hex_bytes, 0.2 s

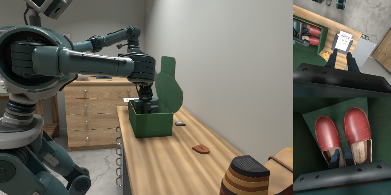R 11 361 882, 6 100 1, 98 -6 18, 17. L -75 130 1111, 0 100 0, -32 0 95, 30. Base. Camera 387, 1 25 97, 100 -3 0

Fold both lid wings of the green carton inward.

8068047FE800800800D65800800800800800800B95800800800
